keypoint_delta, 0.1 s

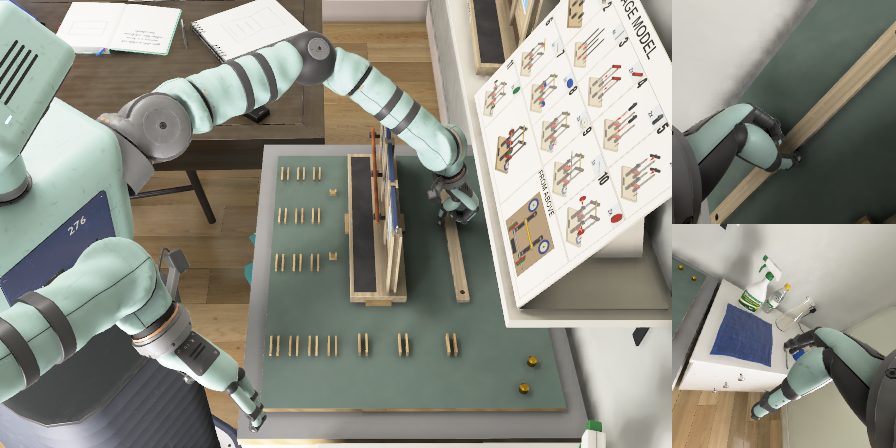R -130 759 389, 0 100 0, 85 0 -53, 81, tips 13 -10 103, 18 89 104, 3 90 105. L 231 1088 940, -31 95 0, -95 -31 0, 0, tips 13 -24 104, 16 -28 64, 5 -29 64. Base. Camera 1106, 0 76 65, 100 0 0

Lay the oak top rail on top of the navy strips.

R500500500 L516498500507503500508502500t502497499i500500500m500500500 B500500500
